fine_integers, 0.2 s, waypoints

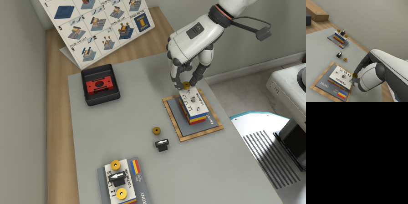R 503 -108 936, 1 0 -100, 100 -1 1, 7, tips 22 46 176, 22 86 178, 9 64 89, -14 61 80, -31 60 72. Camera 712 296 1426, -15 -59 -79, -95 30 -5
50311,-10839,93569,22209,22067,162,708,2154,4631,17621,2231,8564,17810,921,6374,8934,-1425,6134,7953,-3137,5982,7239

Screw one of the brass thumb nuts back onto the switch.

49241,-10841,92536,22207,22211,-50,0,2327,5929,17331,2405,7370,17480,912,6322,8983,-1460,6103,7955,-3084,5985,7258
